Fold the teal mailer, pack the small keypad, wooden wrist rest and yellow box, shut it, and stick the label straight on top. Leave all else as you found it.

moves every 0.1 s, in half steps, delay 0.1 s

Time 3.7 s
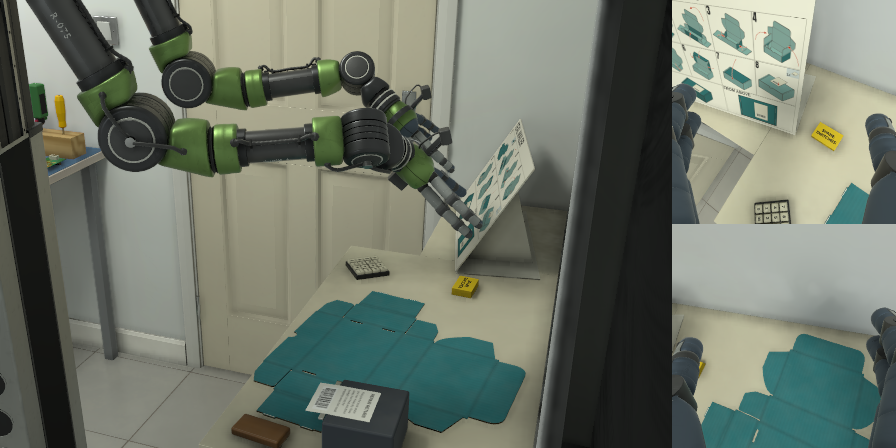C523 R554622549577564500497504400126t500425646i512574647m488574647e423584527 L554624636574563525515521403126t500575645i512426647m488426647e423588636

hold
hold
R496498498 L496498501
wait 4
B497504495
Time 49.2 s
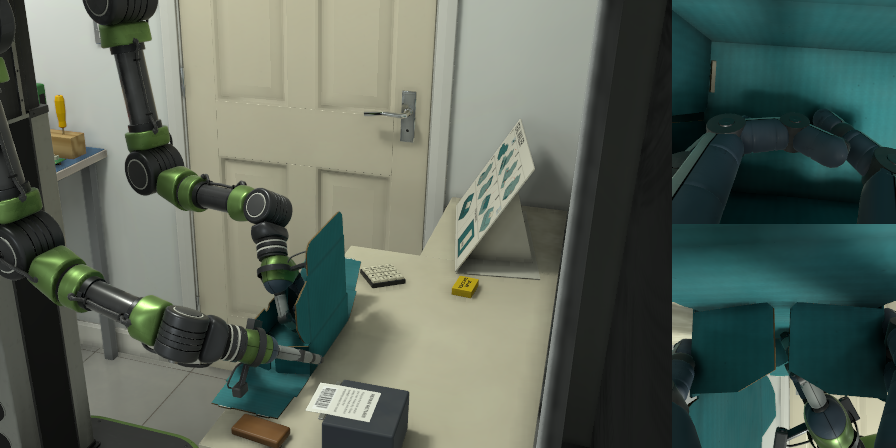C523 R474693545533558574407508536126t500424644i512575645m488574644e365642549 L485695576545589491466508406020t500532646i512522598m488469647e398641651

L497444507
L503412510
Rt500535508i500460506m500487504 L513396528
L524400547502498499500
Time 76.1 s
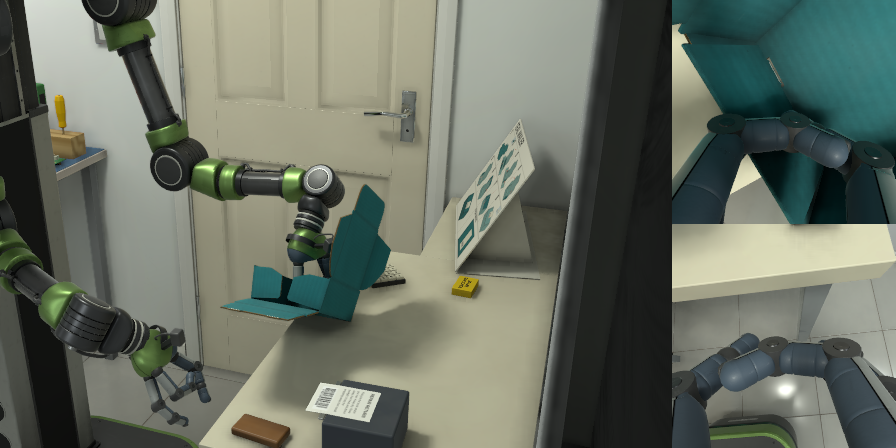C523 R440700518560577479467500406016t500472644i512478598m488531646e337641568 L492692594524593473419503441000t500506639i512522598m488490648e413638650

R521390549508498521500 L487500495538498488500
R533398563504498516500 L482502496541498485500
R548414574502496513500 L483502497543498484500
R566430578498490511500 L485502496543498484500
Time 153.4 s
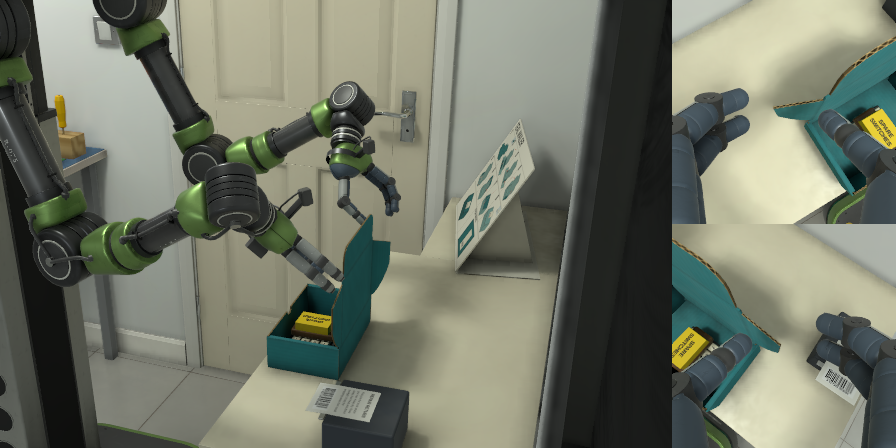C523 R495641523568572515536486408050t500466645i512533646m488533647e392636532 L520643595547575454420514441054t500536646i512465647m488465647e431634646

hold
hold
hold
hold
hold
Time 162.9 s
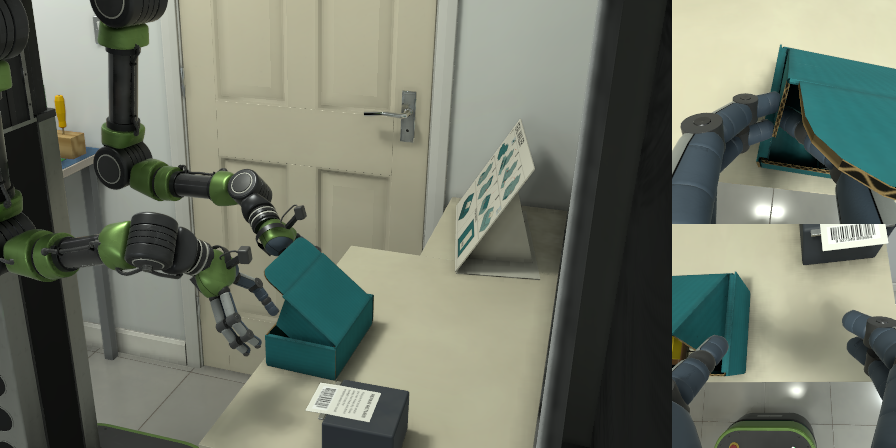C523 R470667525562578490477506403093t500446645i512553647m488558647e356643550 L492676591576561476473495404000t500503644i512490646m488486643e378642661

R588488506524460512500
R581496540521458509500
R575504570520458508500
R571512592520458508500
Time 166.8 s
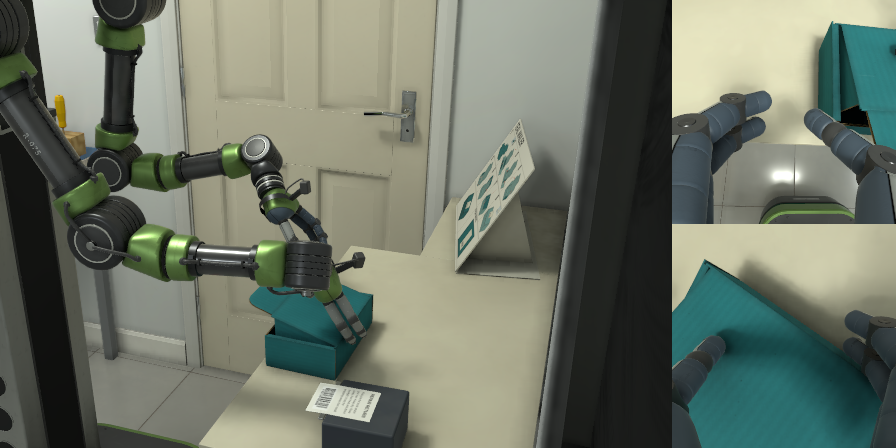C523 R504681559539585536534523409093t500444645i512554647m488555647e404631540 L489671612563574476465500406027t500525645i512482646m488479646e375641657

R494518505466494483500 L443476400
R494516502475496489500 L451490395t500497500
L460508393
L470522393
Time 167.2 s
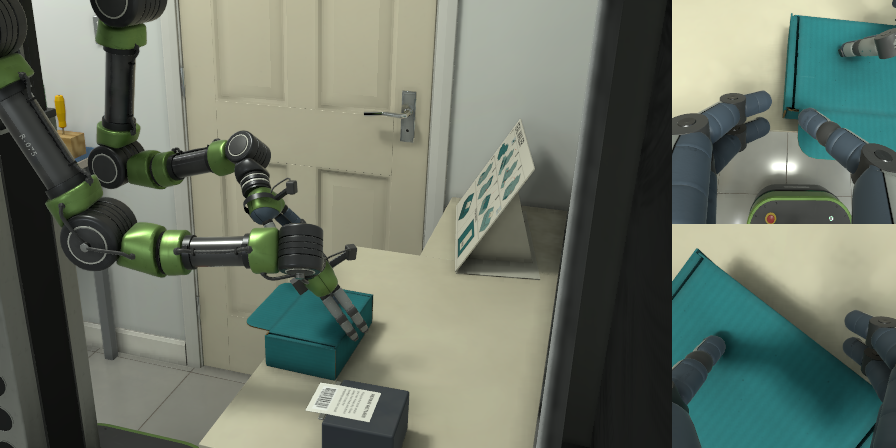C523 R504681560547585524539504408093t500444645i512554647m488555647e400633542 L480667597561576478465500406021t500520645i512482646m488482646e375641661

L470528393
L469530402
Rt500505501 L464532412499500498500
L461538439496500495500
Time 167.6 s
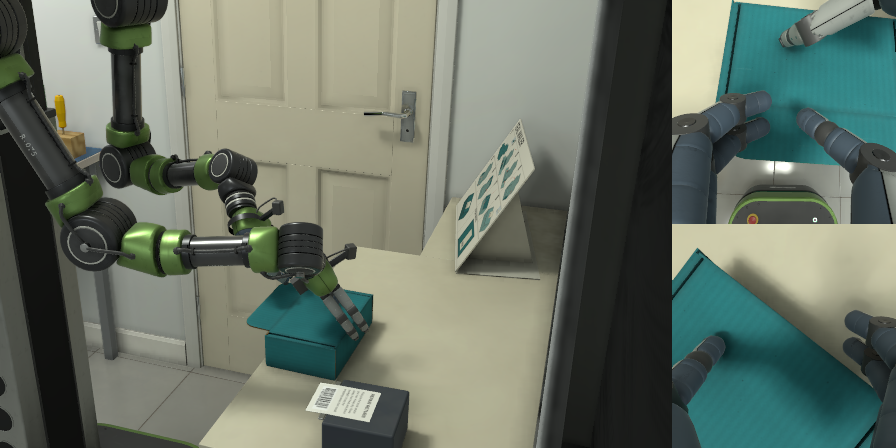C523 R504681560546585524539504408094t500444645i512554647m488555647e400633542 L475671579561576478466500406020t500519645i512482646m488482646e382642662

L462544464496502491500
L471546484494502485500
L483546493492502481500
Rt500506502 L495546496492500479500
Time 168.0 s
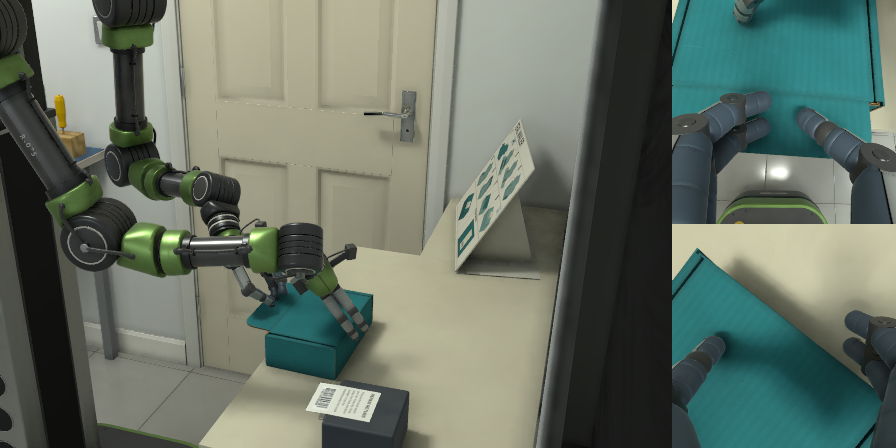C523 R504681560546585524539505408094t500444645i512554647m488555647e400633542 L469678571564573477465500406020t500519645i512482646m488482646e382642665

L505550496491500477500
L514552495491500477500
L518544494489500478500m500502501
L501518502494500485500
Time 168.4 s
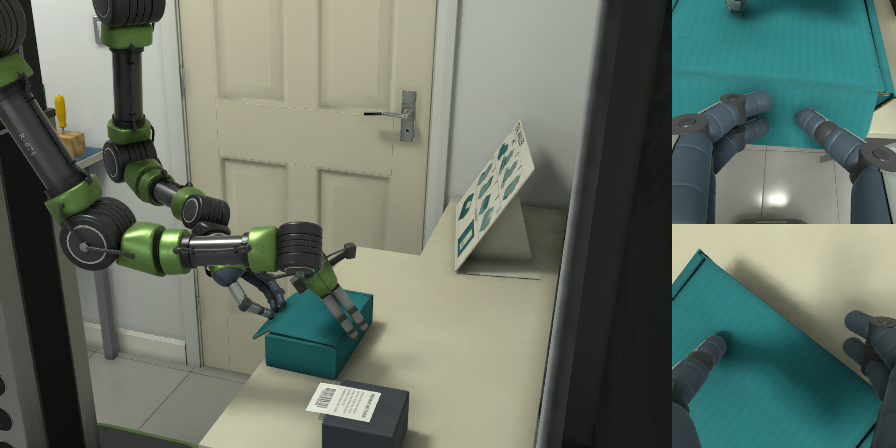C523 R504680560547585524539505408093t500445645i512554647m488555647e400633542 L469685570574562473465501406020t500519645i512482646m488482645e381641668

L479500508t500498500i500502499m500501501
R496524495499500506500 L463482510499500498500t500493498i500506498m500502500
R496518495508500511500 L448466513t500501501i500500501m500498502
R496512495517502513500 L437456516498500497500t500503501i500498501m500497502
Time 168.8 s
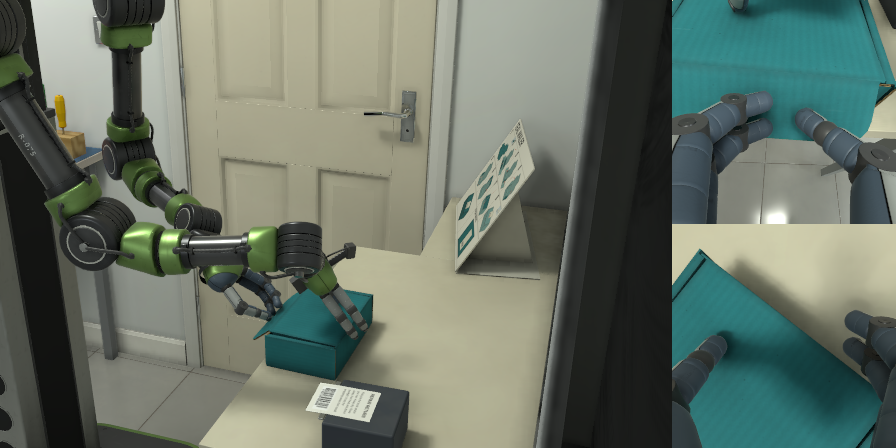C523 R504681560546585525539506408093t500445646i512554647m488555647e400633542 L466685571578556472466501406015t500516644i512484646m488484645e379640672

R496502495519504513500 L431452517495500494500
R498492494522508514500 L448462513m500499500
R501486494522508514500t500502500
R502488496516506508500t500497499
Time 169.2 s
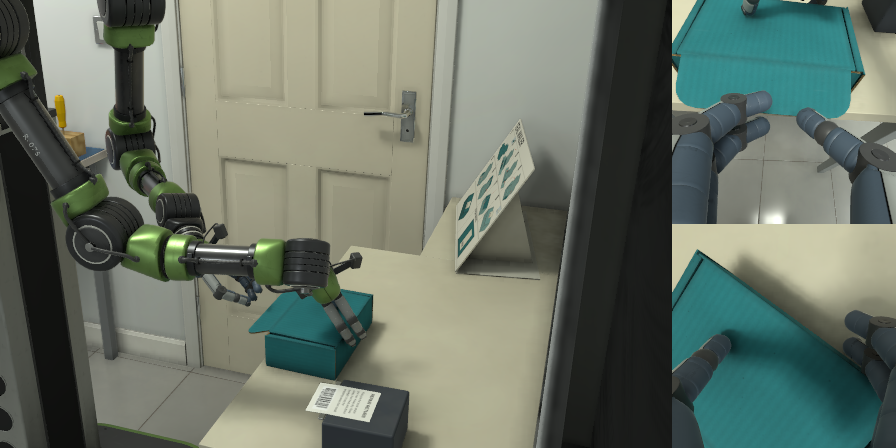C523 R504682559539585535535521409089t500449647i512554647m488555647e403632540 L456678573579554471466500406020t500519645i512482647m488482647e377637682

Rt500496499
Rt500496499
hold
R497498502
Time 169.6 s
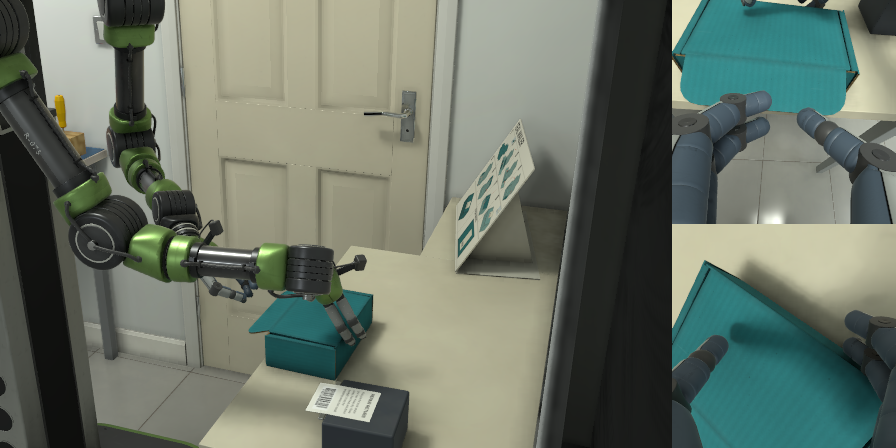C523 R504680559537584540532529410092t500445646i512554647m488555647e405631538 L455677574579553471466499406020t500519645i512482647m488482647e377637682

hold
hold
hold
L497502500
hold
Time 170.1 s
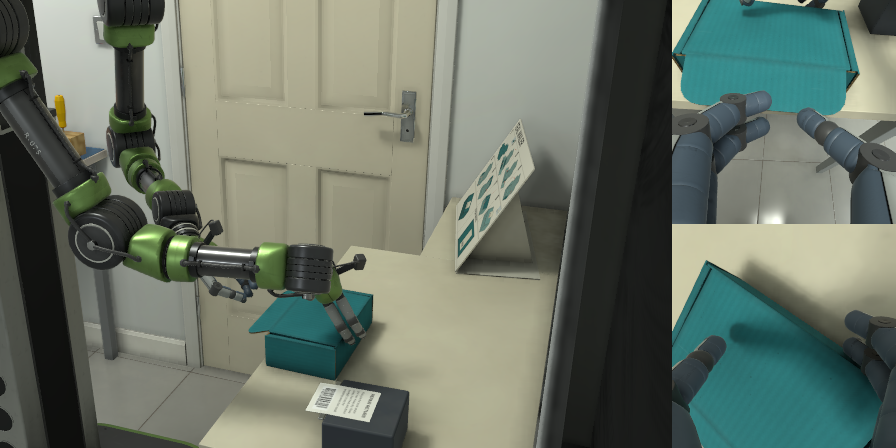C523 R504680559537584540532529410093t500445646i512554647m488555647e405631539 L455677574579553471466499406020t500519645i512482647m488482647e377637682

hold
hold
R497500500501502502500 L500522483
R496500498500504503500 L503542466
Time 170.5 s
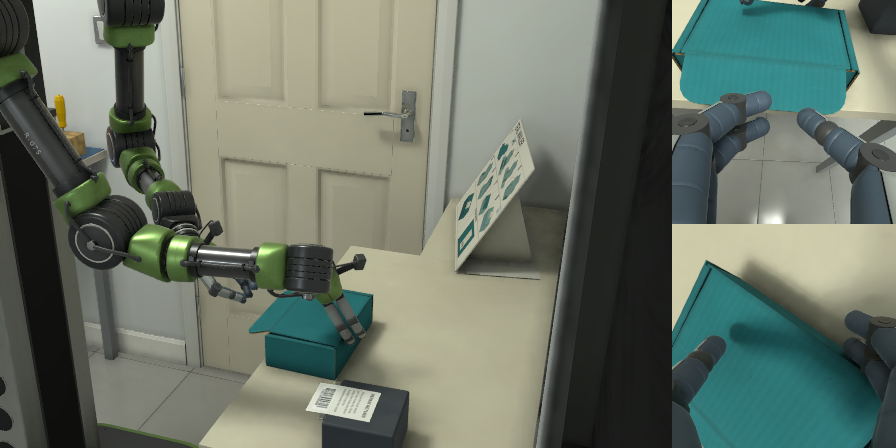C523 R504680559537584540532529410093t500445646i512554647m488555647e405631539 L455677574579553471466499406020t500519645i512482647m488482647e377637683

L510548459502500499500
L516538464
L521522475
L524508482
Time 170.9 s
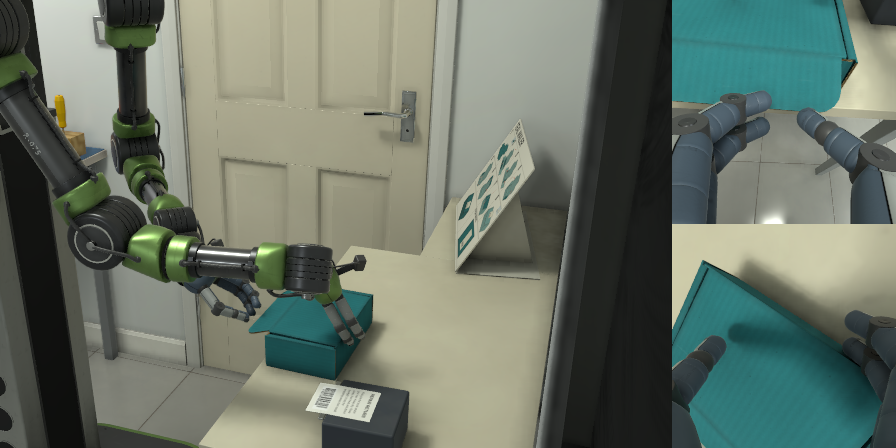C523 R504680559537585539530529409093t500445646i512554647m488554647e404631539 L458685567580553471466500406020t500519645i512482647m488482647e381639677

L523500488
L523496491
Rm500498500 L523492491
Rm500496500 L523490491m500501500
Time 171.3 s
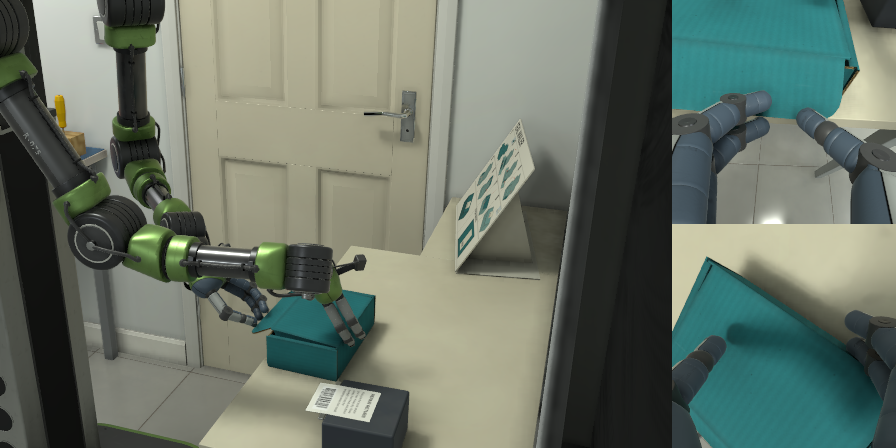C523 R504680558537584539530529409094t500445646i512554647m488558646e405631539 L461685565579553471466500406020t500519645i512482647m488481647e382640673

L517490493
Rm500493500 Lt500501501
Rm500491501
Rm500490501 Lt500502501
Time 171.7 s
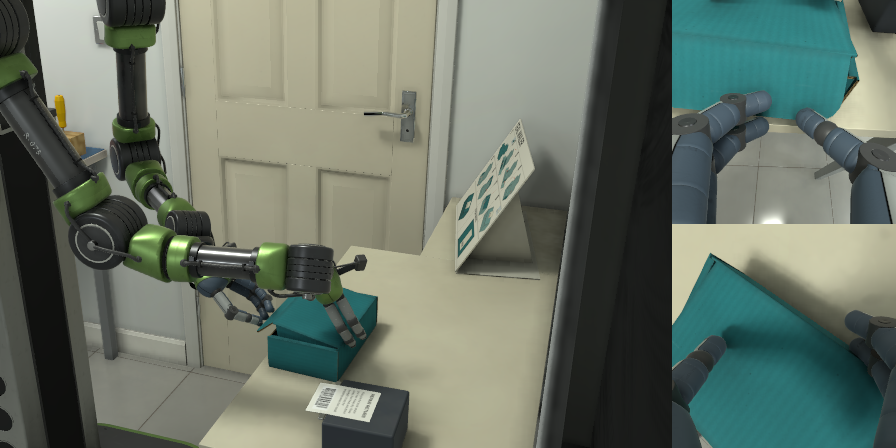C523 R504680558537584539531528409095t500445646i512554647m488559646e405631538 L464684564579554471465500406019t500518645i512482647m488481647e382641671

Rm500490501
Rm500489501 Lm500502499
R494498502504504502500m500488501 L506490498
R496496501509508506500m500488501 L510476497499502498500t500503501m500503499
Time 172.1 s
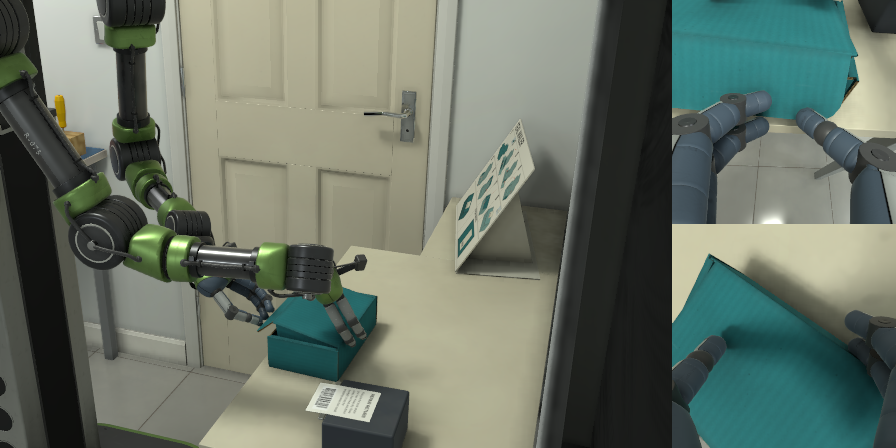C523 R504680558537584539531528409094t500445646i512554647m488558646e405631538 L464684564579554471465500406020t500518645i512482647m488481647e382641671

R496494498513510508500m500488501 L516462496499504498500
R498492497516512508500m500488501 L520454493
R500490497516514508500m500489501 L526456489t500502501
R500492497517514510500 L534464485t500501501m500501500
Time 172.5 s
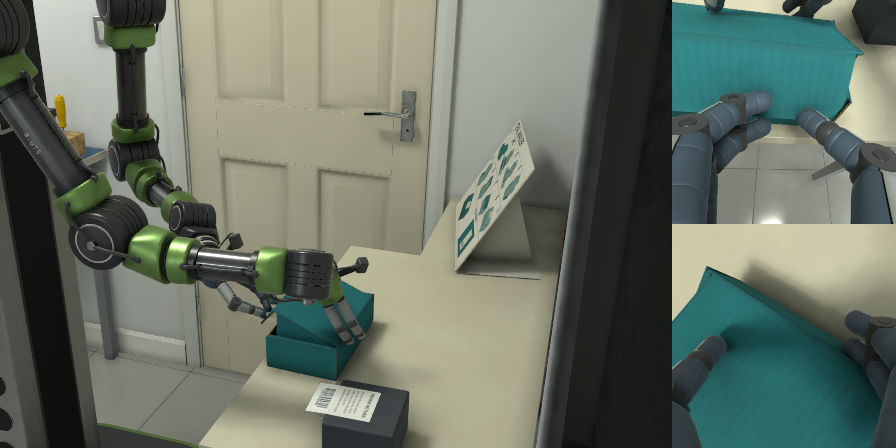C523 R505679558536583543526536410092t500445646i512554647m488554646e405630538 L466679563579553469464499407020t500520646i512482647m488483646e382641670

R502492499513512508500 L543476484
R500494500509508506500 L546484482502500499500
R498496501 L541492485t500499500m500499500
hold
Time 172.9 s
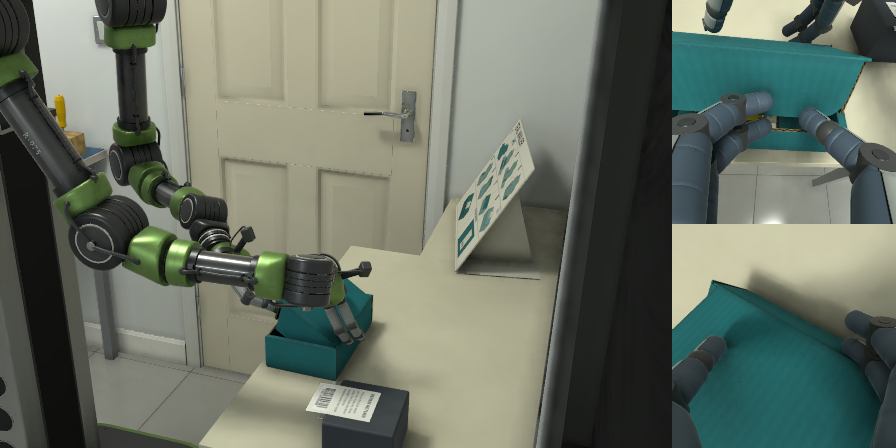C523 R505679557535581547519543412092t500445646i512554647m488554647e406630537 L473675561579553469464500407021t500521646i512482646m488483646e384642665

Lt500499499
L503498498t500499499
Rm500491501 Li500499501
hold
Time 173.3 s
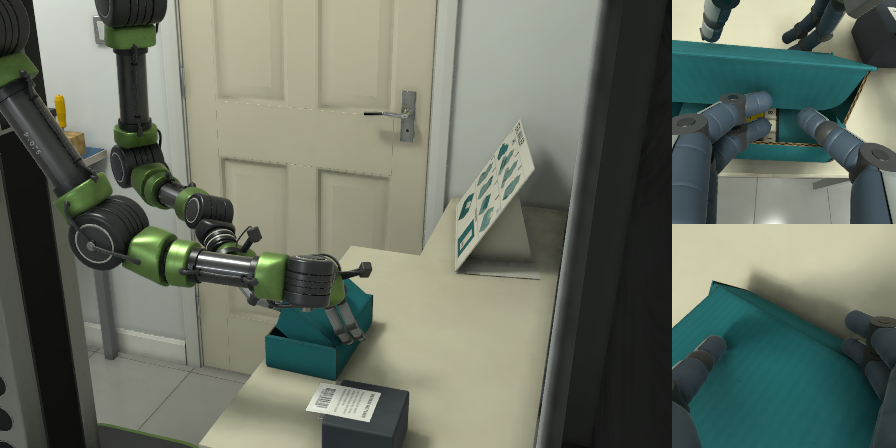C523 R505679557535581547519543412092t500445646i512554647m488554647e406630536 L475674560579553470464500407020t500519646i512482646m488483646e385642663

hold
R495498504500500500500 L497502500501500502500i500499502
R494500505495492496500 L491510501504498512500
R493502507488486494500m500492500 L484518504508496521500
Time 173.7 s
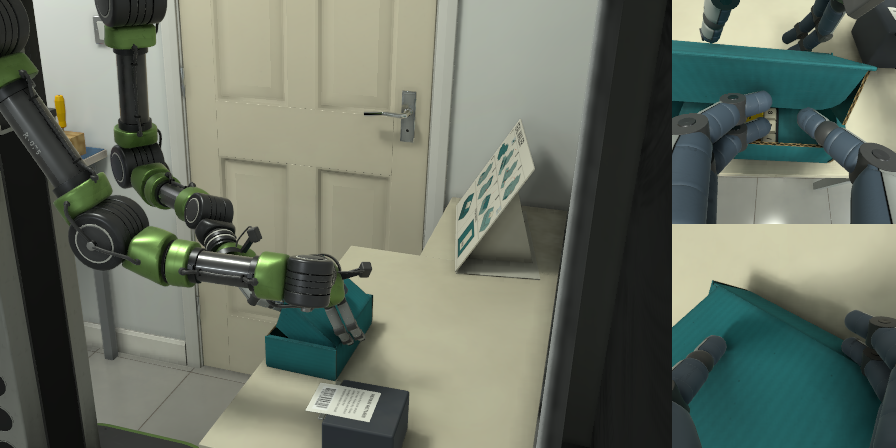C523 R505679557535581547520543412092t500445646i512554647m488554647e406630536 L475674560579553470464500407020t500519645i512482647m488483646e385642663

R493504507483484490500 L482522506510498527500
R492506506481486491500 L483522507511498529500
R490508507480488490500m500495500 L487520507511500529500
R490510507479488491500m500497500 L491516504510500527500
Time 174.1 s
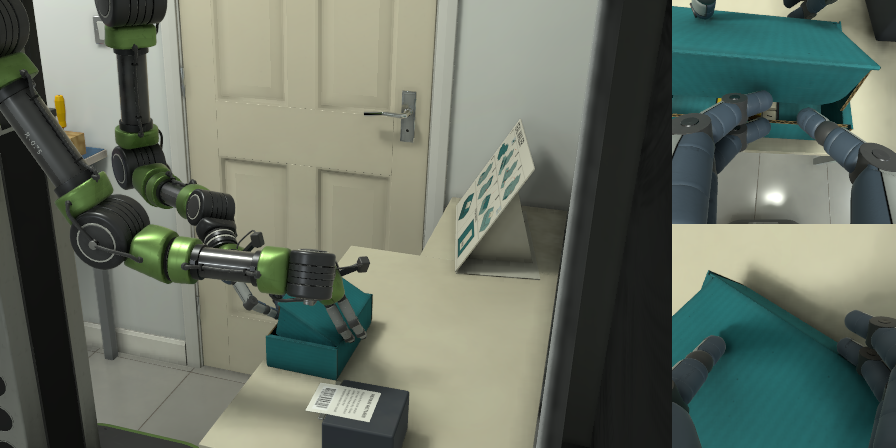C523 R505679558536583543529534410091t500444645i512554647m488550647e406630537 L472679561570567474466500406019t500519645i512483647m488483646e386642661

R489510505484492492500t500501500m500499500 Li500498500
R492508503489494495500m500501500 L498502501504500509500
Rm500504500
Rm500505500 L500496500
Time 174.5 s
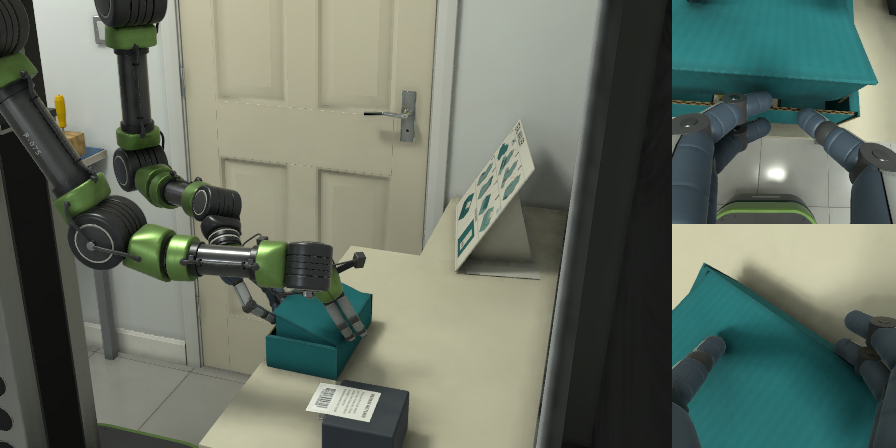C523 R504680558538584538533526409090t500444645i512554647m488549647e404631539 L471681561563574477466500406020t500519645i512482647m488483646e388643659

Rm500505500
hold
L496496501500498500500
Rt500502501 L491494501500496503500
L480492507501496504500
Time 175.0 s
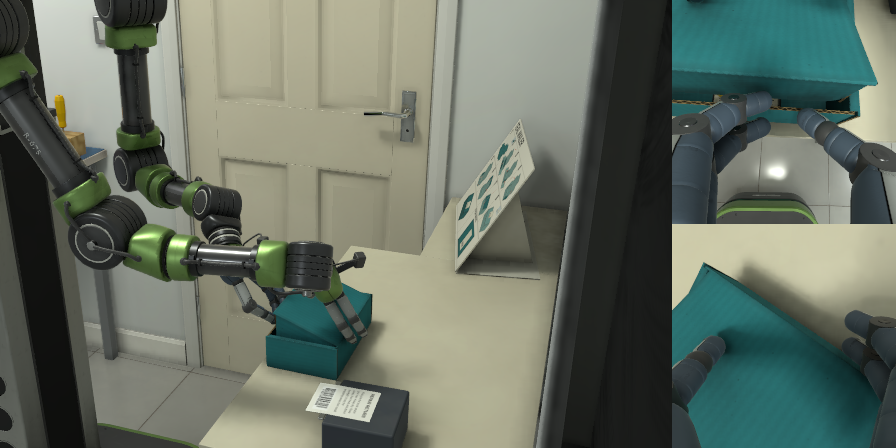C523 R505680558538584538534526409093t500444645i512554647m488554647e405631539 L471681561563575478466500406020t500519645i512482647m488483646e388643658

L468490511i500499500
L467490512502500503500
Li500500499
L489496505
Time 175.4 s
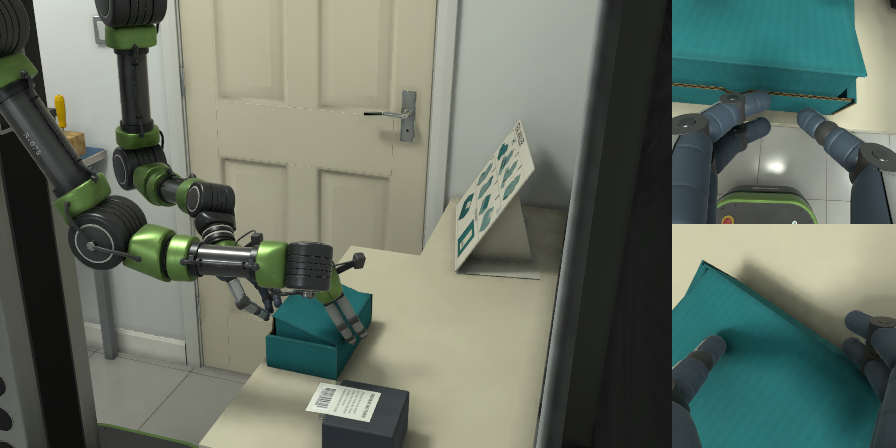C523 R504680558538584538534526409093t500444646i512554647m488554647e404631539 L467679563561576479468500405020t500519645i512481647m488483646e387642661

Li500501500
hold
Rt500502500
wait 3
L497498500
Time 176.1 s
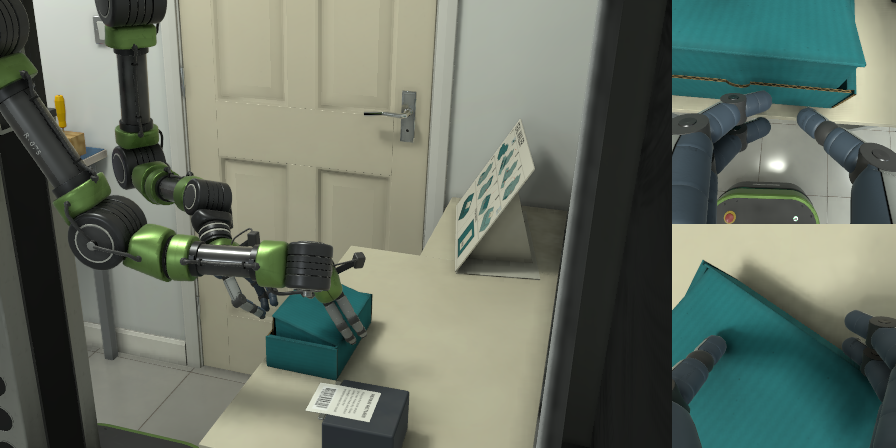C523 R504680559538584538534525409093t500445646i512554647m488554647e404631539 L465679563561577479467500405020t500519645i512482647m488483646e387642661

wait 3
R495506504489494495500t500502500 L491480514501500502500
R492510506481490491500 L484462529501500504500
R493514507476488488500 L488450548
R492516506475490489500 L501448563
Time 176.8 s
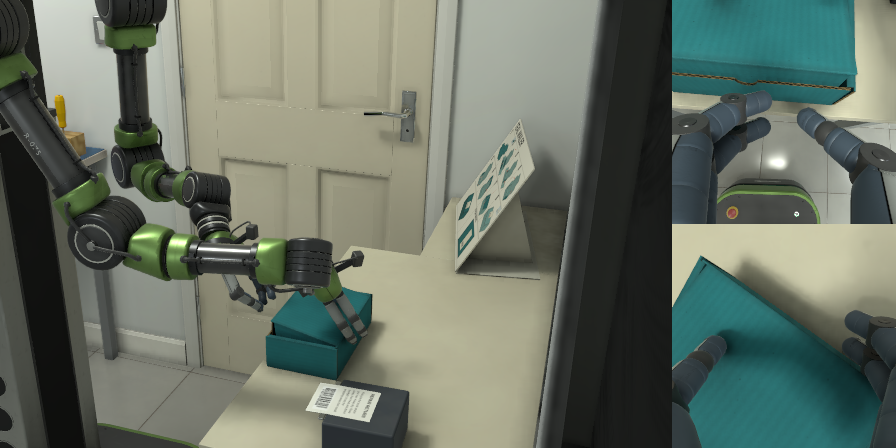C523 R504681559540585534537519409092t500445645i512554647m488554647e404631540 L464675566560578479467500405020t500519645i512482647m488483646e386642663

R494516505477494489500 L513448569501500502500
R492516503479496491500 L517452569502498503500
R496510501484498492500 L512466548
R496514501487498495500 L506482525
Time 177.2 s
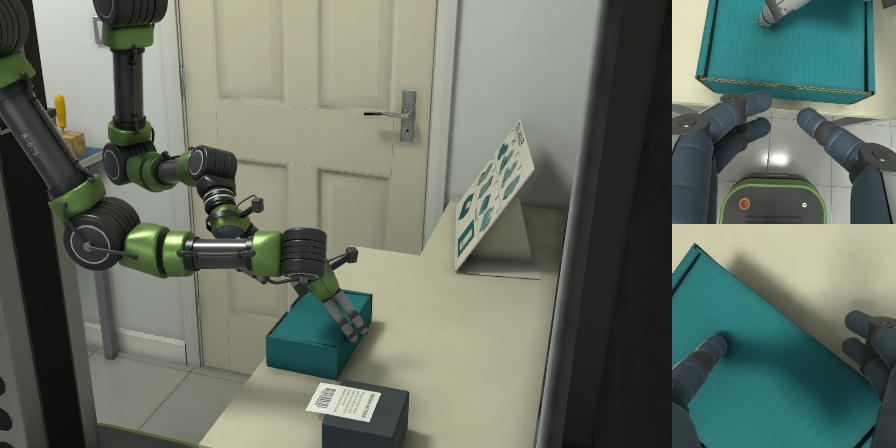C523 R504682559544586526541507409092t500445645i512554647m488554647e401633542 L466667577558579480468500405020t500519645i512482647m488483646e381641666

Rt500501501
L501498502500500500500
hold
hold
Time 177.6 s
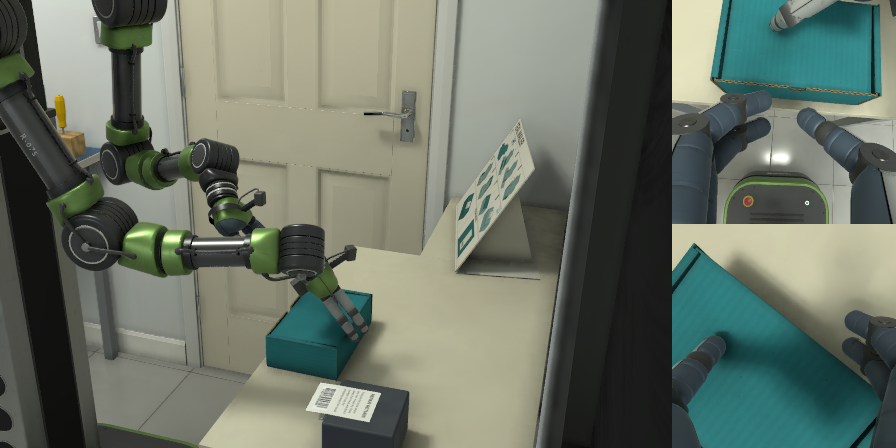C523 R504681559545586525542505409093t500444645i512554647m488554647e401633542 L466665579558579480468500405020t500519645i512482647m488483646e380641666

hold
R497498502504498505500
R500476500513494508500t500502501
R503442500515490507500
R504416499510488500500
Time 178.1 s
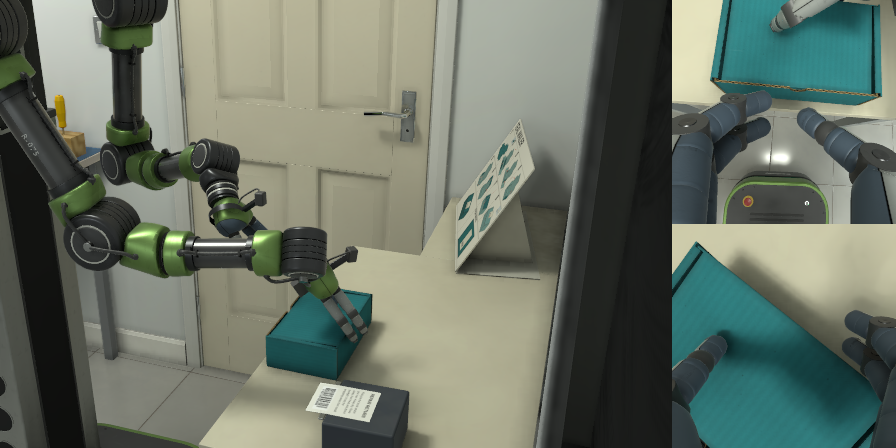C523 R504681560542586529542509410092t500445646i512554647m488554647e402632541 L466666579558579480468500405020t500519645i512482647m488483646e380641666

R502430499t500499500
R498460501
R498486501500498500500
hold
